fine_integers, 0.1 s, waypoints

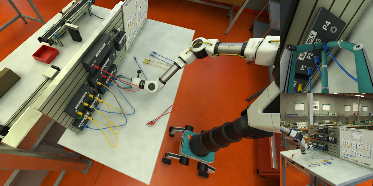R 817 -122 80, 97 -7 -23, -23 1 -97, 15, tips 0 -16 200, 12 2 197, -13 1 196. Base. Camera 484 374 899, 14 -47 -87, -95 -31 2
81710,-12237,8035,-13409,14399,-11393,1498,0,-1592,19973,1220,188,19653,-1334,123,19615,0,0,0

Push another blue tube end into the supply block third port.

81528,-12154,7907,-12801,13625,-11822,1422,0,-1600,19970,1160,135,19649,-1279,364,19600,-11,9,-4
